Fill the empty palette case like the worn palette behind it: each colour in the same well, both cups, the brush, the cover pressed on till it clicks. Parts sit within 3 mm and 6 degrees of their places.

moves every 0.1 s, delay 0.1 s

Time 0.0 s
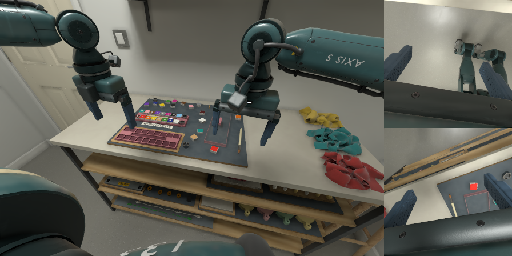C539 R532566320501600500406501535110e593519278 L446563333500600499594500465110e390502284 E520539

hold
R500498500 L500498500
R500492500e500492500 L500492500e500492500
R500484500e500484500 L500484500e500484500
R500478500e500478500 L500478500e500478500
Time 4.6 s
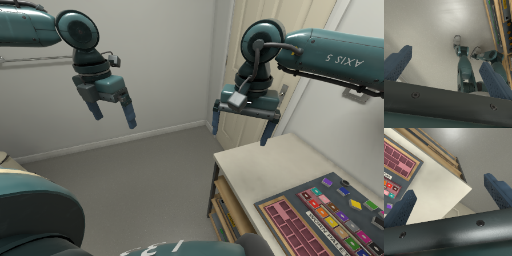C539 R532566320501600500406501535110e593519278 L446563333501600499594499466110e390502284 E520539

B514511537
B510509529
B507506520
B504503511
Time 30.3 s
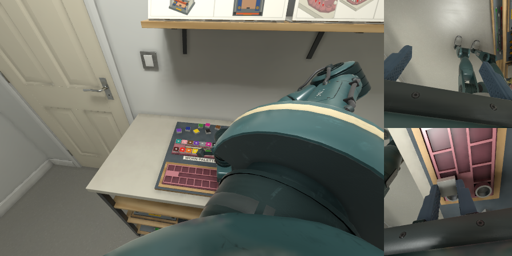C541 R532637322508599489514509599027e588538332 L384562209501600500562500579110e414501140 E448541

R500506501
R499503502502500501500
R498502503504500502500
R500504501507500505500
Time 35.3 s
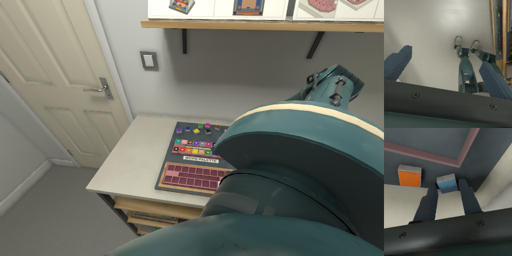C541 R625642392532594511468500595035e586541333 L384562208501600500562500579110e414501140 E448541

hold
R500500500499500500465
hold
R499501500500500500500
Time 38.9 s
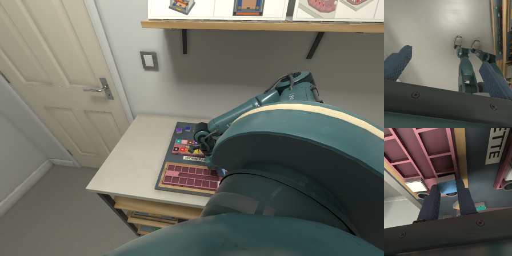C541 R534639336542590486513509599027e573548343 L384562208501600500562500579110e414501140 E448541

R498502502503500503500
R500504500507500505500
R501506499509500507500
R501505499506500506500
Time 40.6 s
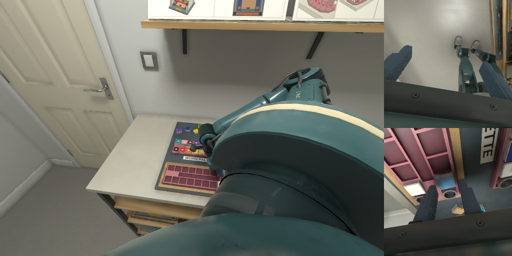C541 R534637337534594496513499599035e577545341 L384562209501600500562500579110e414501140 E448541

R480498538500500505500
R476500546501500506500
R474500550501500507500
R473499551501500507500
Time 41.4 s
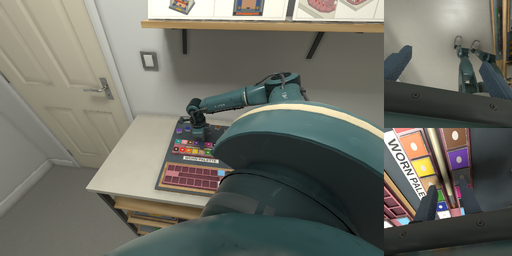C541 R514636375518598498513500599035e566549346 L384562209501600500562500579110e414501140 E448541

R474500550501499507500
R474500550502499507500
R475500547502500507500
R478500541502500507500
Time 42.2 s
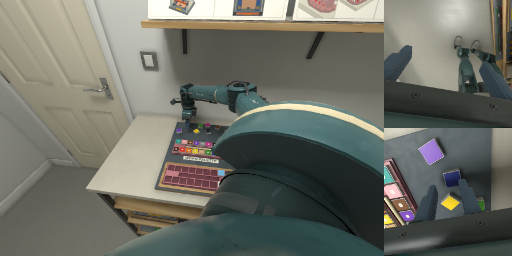C541 R497637408500600499513501599035e541559352 L384562209501600500562500579110e414501140 E448541

hold
hold
hold
R501508503
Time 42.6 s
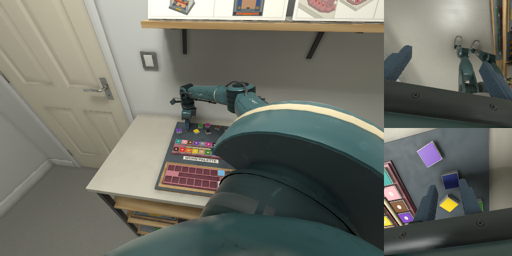C541 R496637409500600500513500599035e540559352 L384562209501600500562500579110e414501140 E448541

R501514505500501500500
R501516503
R500512501
R500507500
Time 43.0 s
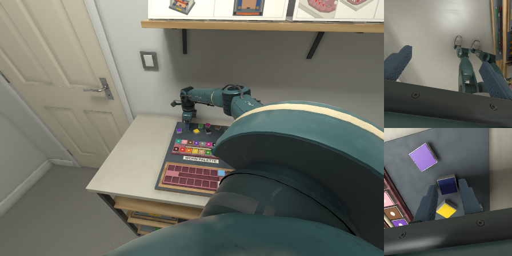C541 R497642410500600500514500599035e537561352 L384562208501600500562500579110e414501140 E448541

hold
hold
R500500500501500500465
hold
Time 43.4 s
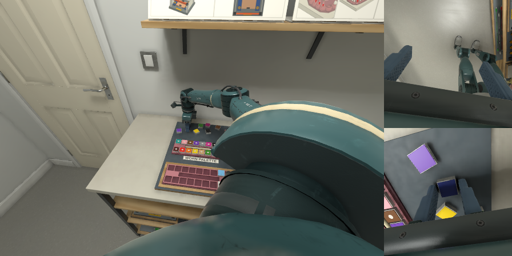C541 R497643410500600500514500599035e536562351 L384562209501600500562500579110e414501140 E448541

R501500500500500500500
hold
R499499500
R500491499
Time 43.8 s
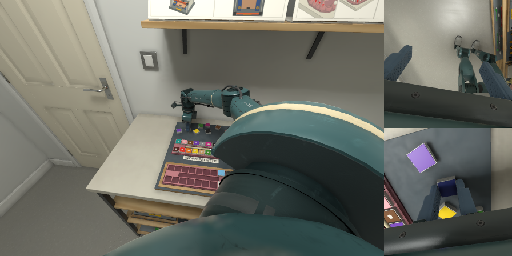C541 R497643410500600500514500599027e536562351 L384562209501600500562500579110e414501140 E448541

R501483497
R504481488
R507484477499500499500
R512490463498500499500
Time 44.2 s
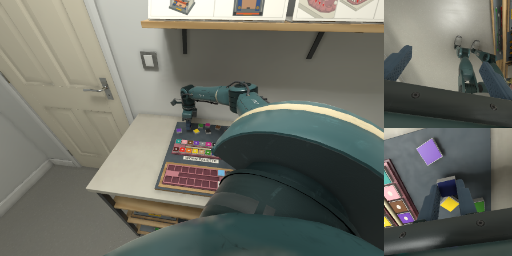C541 R498637407500600501514499599027e542559352 L384562209501600500562500579110e414501140 E448541

R516496452497500499500
R518500447497500499500
R518501446497500498500
R517501446497500498500
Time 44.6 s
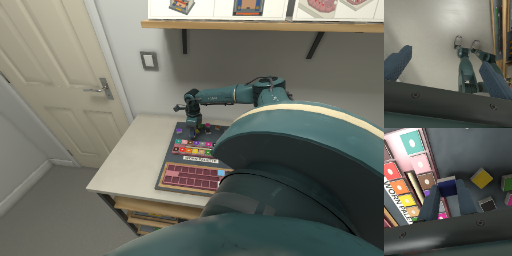C541 R504635387502600498513501599027e558553349 L384562209501600500562500579110e414501140 E448541

R518501446497500498500
R517501446497500499500
R518501446497500499500
R517501446497500498500
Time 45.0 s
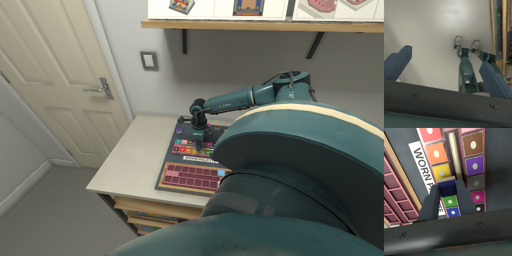C541 R511635365504600495513504599027e571548344 L384562209501600500562500579110e414501140 E448541

R517500446
R517500447498500498500
R517500448498500499500
R516501451497500499500
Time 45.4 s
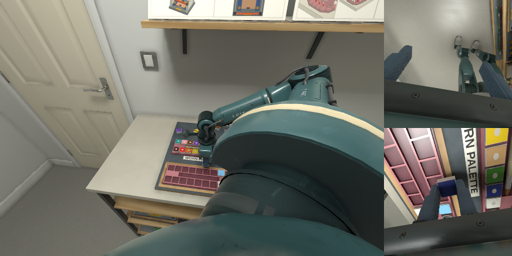C541 R518635342506600493513506599027e578542340 L384562209501600500562500579110e414501140 E448541

R514501456497500499500
R511502466498500498500
R508503477
R504503488499500499500
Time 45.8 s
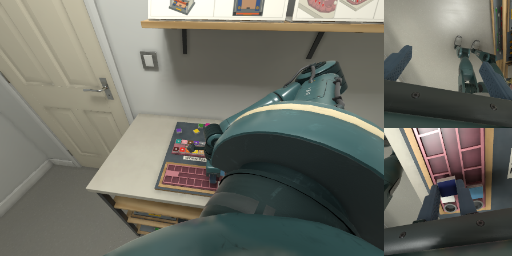C541 R524635326508599490514508599027e581539337 L384562209501600500562500579110e414501140 E448541

R502501496
hold
hold
R499506500
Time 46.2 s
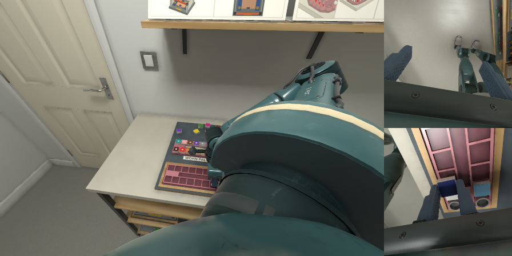C541 R525636324508599490514509599027e581540337 L384562209501600500562500579110e414501140 E448541

R499511499
R499511499
R499507500
R499504502501500500500
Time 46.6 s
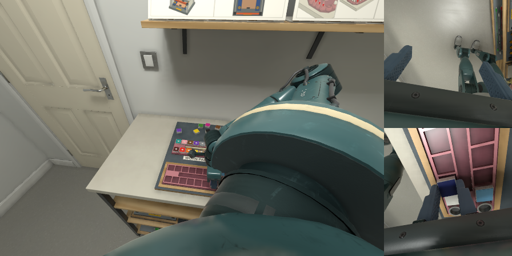C541 R524640323508599490514509599027e580542338 L384562208501600500562500579110e414501140 E448541

R499502503503500502500
R500504501507500505500
R501505499510500507500
R501504499507500505500
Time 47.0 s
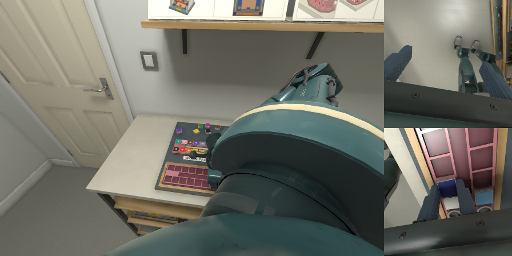C541 R524641324504600497513503599027e580541338 L384562209501600500562500579110e414501140 E448541

hold
hold
R500501500500500500510
R500501500500500500508
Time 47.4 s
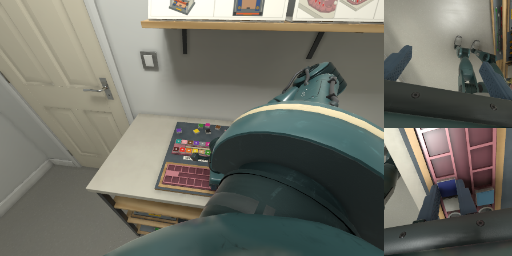C541 R524642324500600501513499599027e581541338 L384562209501600500562500579110e414501140 E448541

hold
R500500500
R500498500
R500492501
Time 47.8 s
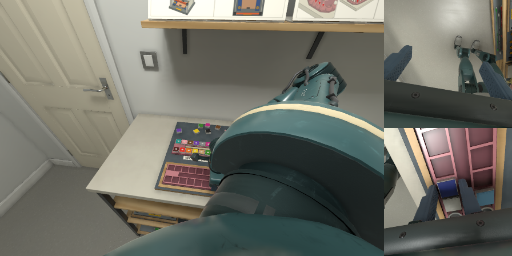C541 R524642324500600501513499599035e581541338 L384562209501600500562500579110e414501140 E448541

R500487504
R500486514500498500500e509493493
R500490526500497500500
R500495541500496500500
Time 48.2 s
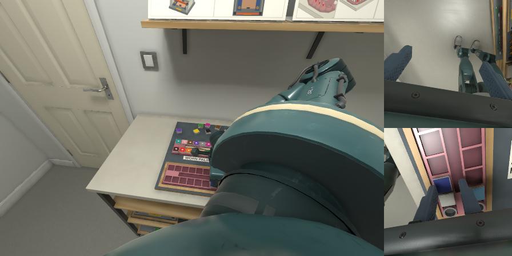C541 R524637327500600501512499599035e583538336 L384562209501600500562500579110e414501140 E448541

R501499551500495500500
R500500556500494500500
R500500557500494500500
R500500557500494500500
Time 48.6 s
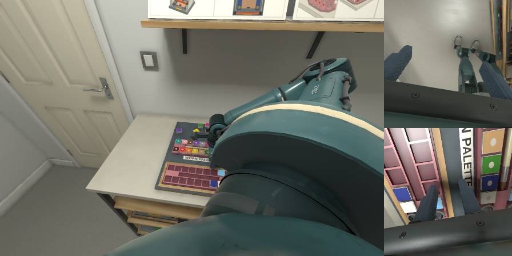C541 R524636349501600500504500600035e584537335 L384562209501600500562500579110e414501140 E448541

R501500557500494501500
R500499556501494501500
R501499556501494500500
R500500556501493500500
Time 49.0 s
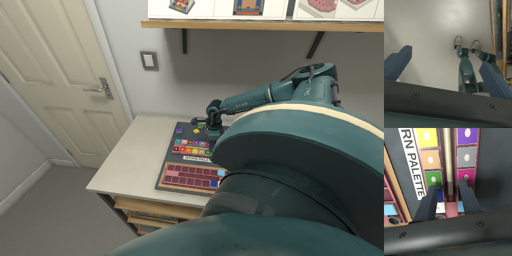C541 R525636372500600500496500600035e580541339 L384562209501600500562500579110e414501140 E448541

R500500556501493500500
R501500552501494500500
R501500546501495500500
R501501536500495500500
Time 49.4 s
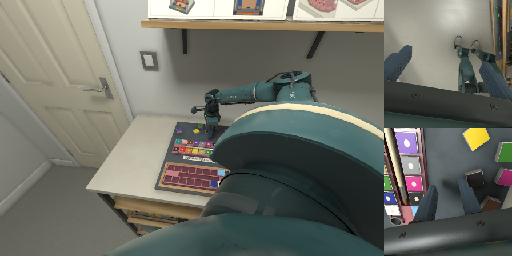C541 R525636395500600500487500599035e571548344 L384562209501600500562500579110e414501140 E448541

R500501526500496500500
R500501514e489502505
R500501505501499500500
hold
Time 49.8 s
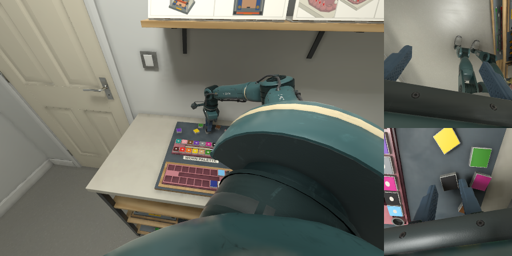C541 R525636404500600499483501598035e564551347 L384562208501600500562500579110e414501140 E448541

R501500499
hold
hold
R501507501
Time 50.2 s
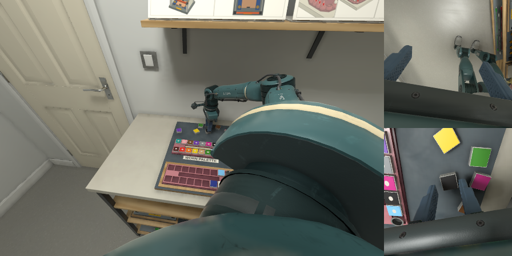C541 R525636404499600500482500598035e564551347 L384561209501600500562500579110e414501140 E448541

R501514502500501499500
R501516501
R501513501
hold
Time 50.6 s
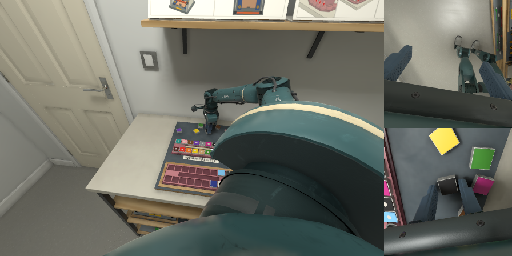C541 R526641404500600500483500599035e562553348 L384561208501600500562500579110e414501140 E448541

R500502500
hold
R500500500501500500465
hold
hold
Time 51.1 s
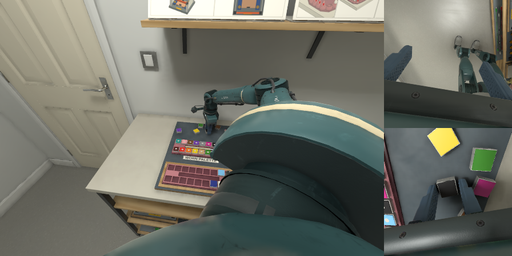C541 R525642404500600500483500599033e561554348 L384561209501600500562500579110e414501140 E448541

hold
R500496499
R500487499
R500481493499501500500
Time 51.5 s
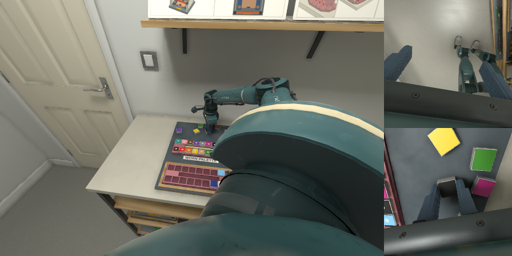C541 R526642404500600501483500599027e562553348 L384561208501600500562500579110e414501140 E448541

R500482482498502499500
R500487468498504499500
R501494455498506499500
R501499446497506498500
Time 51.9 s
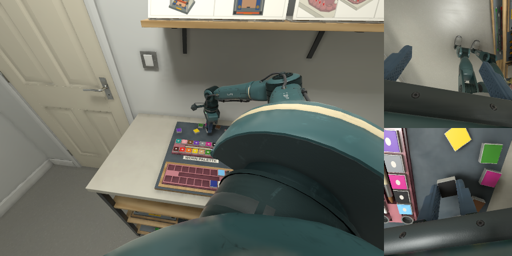C541 R526635397501600499486501599027e568548345 L384561208501600500562500579110e414501140 E448541

R501500443497506498500
R501501443497507498500
R501501444497507498500
R500501444497507497500
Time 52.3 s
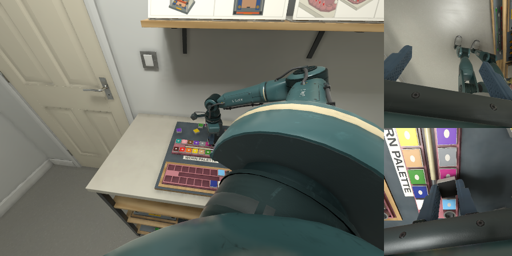C541 R526635374503600496495504600027e578542340 L384561209501600500562500579110e414501140 E448541

R500500444497507497500
R501500446497507498500
R501500451497507498500
R500501459497506498500
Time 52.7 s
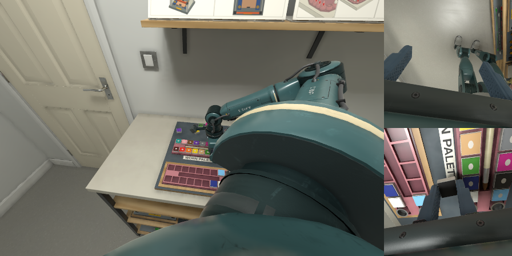C541 R526635351506600493506507600027e582539337 L384561209501600500562500579110e414501140 E448541

R500503470498505498500
R500504481499503498500
hold
hold
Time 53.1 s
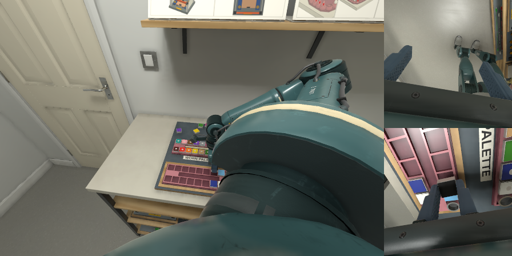C541 R526635338508599490513509599027e582538337 L384561209501600500562500579110e414501140 E448541

hold
R500505500
R500511500
R500511500
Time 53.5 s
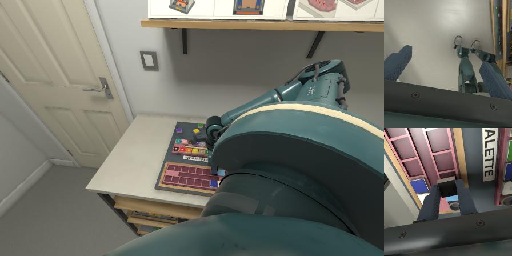C541 R526636337509599490513509599027e582539337 L384561209501600500562500579110e414501140 E448541

R500507500500501500500
R499503501501501501500
R499502502503500502500
R500504501507500504500
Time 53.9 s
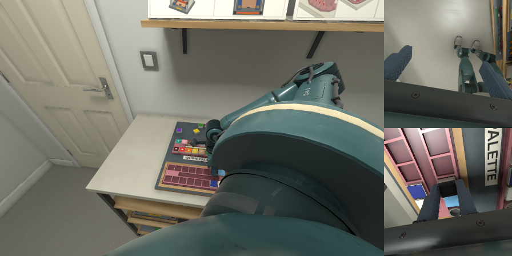C541 R526640337508599490514509599027e581540338 L384561209501600500562500579110e414501140 E448541

R501505500509500507500
R501504500507500505500
hold
R500501500500500500500
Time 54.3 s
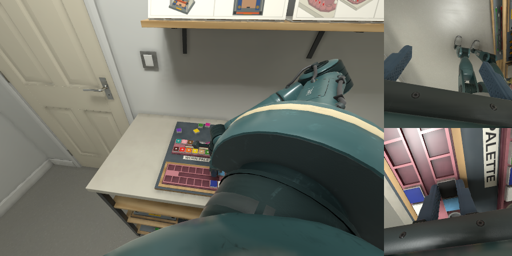C541 R526641337501600500513500599027e583538336 L384561209501600500562500579110e414501140 E448541

hold
R500501500500500500510
R500501500500500500508
hold
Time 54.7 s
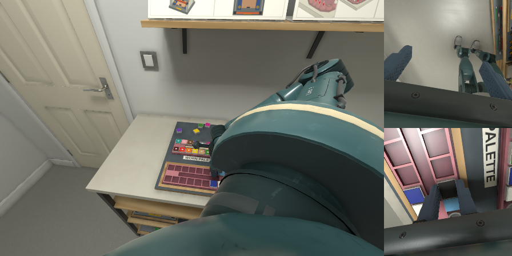C541 R526641337501600501513499599029e583538336 L384561209501600500562500579110e414501140 E448541

hold
R500498500
R500492501
R500486504
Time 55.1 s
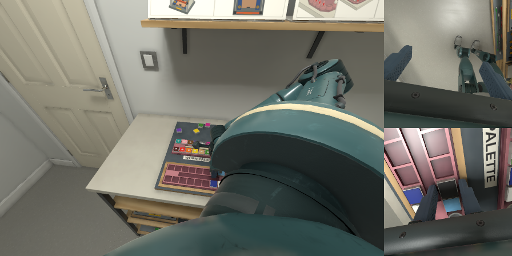C541 R526641337501600500513500599035e583538336 L384561209501600500562500579110e414501140 E448541

R498486514
R496490526
R495496540
R493499551
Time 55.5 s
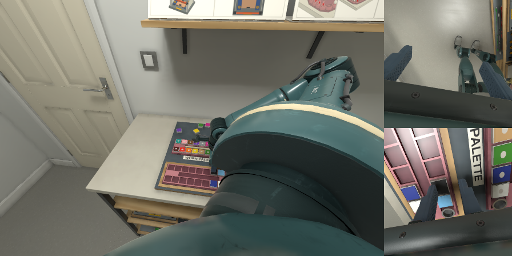C541 R525636343501600500513500599035e584536335 L384561209501600500562500579110e414501140 E448541

R492500556
R492499556500500501500
R492499555
R493500555
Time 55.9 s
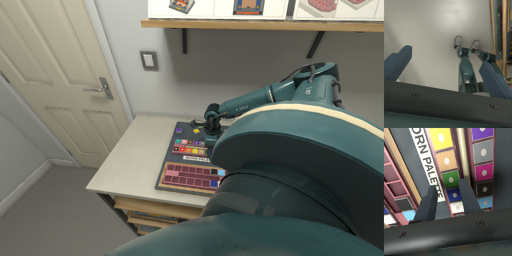C541 R522636365501600500513500599035e579541339 L384561208501600500562500579110e414501140 E448541

R493500556501499500500
R493500556e473514515
R492500556
R492499556
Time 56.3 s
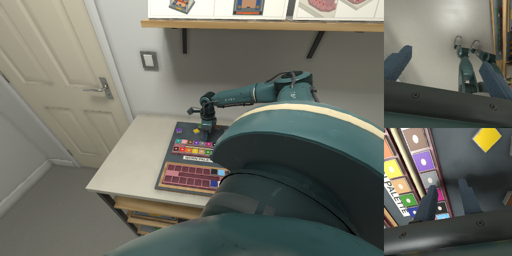C541 R519636388500600499513501599035e570548345 L384561209501600500562500579110e414501140 E448541

R494501550
R494500545
R496501536501500500500
R497501526
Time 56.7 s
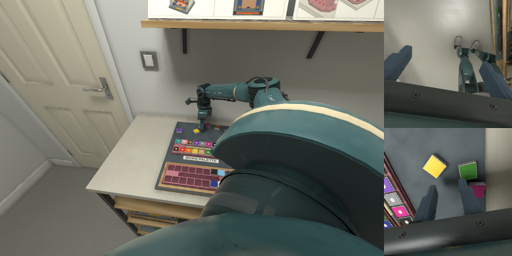C541 R516636409500600499513501599035e553555350 L384562208501600500562500579110e414501140 E448541

R499502514
hold
hold
hold
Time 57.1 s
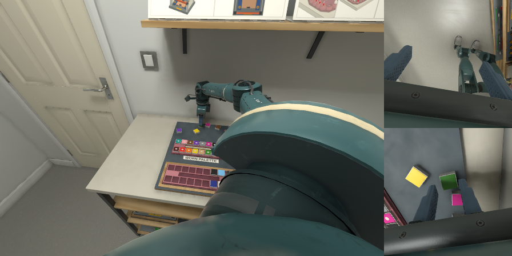C541 R516636416500600500513501599035e544558352 L384562209501600500562500579110e414501140 E448541

hold
R501507501
R501514501
R500516501
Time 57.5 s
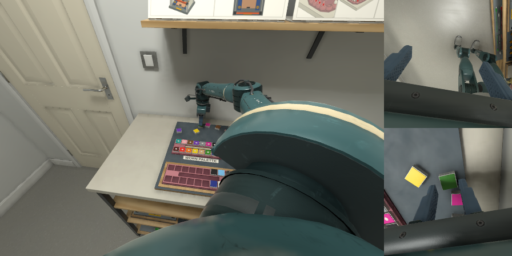C541 R516637417500600500513500599035e544558352 L384562209501600500562500579110e414501140 E448541

R500513500
R500507500
hold
hold
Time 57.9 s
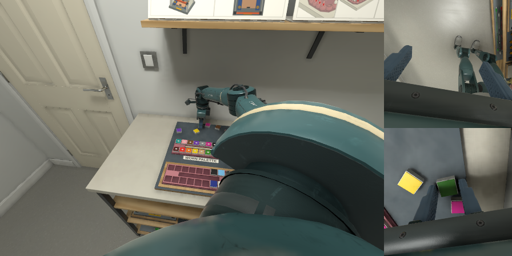C541 R516643417500600500513500599035e541561351 L384562209501600500562500579110e414501140 E448541

R500500500500500500465
hold
hold
hold
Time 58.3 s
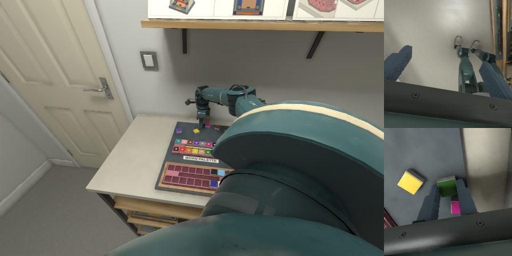C541 R516643417500600500513500599027e541561351 L384562209501600500562500579110e414501140 E448541

R500499500
R500491499
R500483497
R500481487
R500484475499500499500
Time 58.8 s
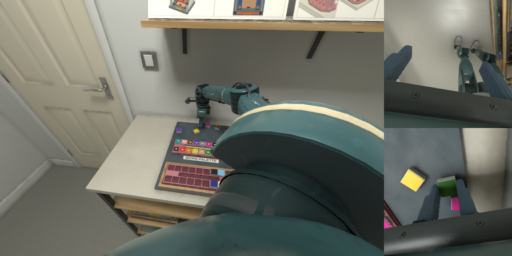C541 R516639416500600500513500599027e544559351 L384562208501600500562500579110e414501140 E448541

R501490460498500499500
R501496449497500499500
R501500443497500499500
R500500442497500499500
